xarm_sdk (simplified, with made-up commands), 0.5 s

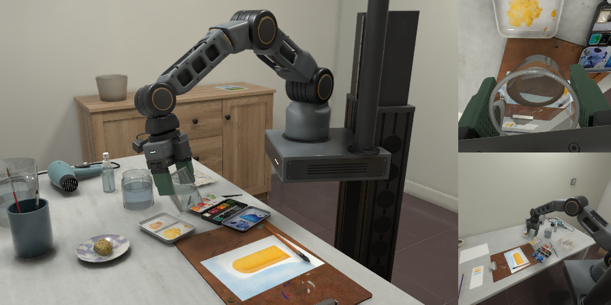R 462 396 130, -21 14 -97, -56 -83 0, 67. Camera 417 1233 469, -8 -95 -31, -100 9 0
arm.set_servo_cartesian([462.1, 396.1, 130.1, -179.9, 14.5, -33.9])
arm.set_gripper_position(602)

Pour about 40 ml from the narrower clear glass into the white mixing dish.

arm.set_servo_cartesian([455.3, 400.3, 89.9, -179.7, 25.3, -34.0])
arm.set_gripper_position(558)
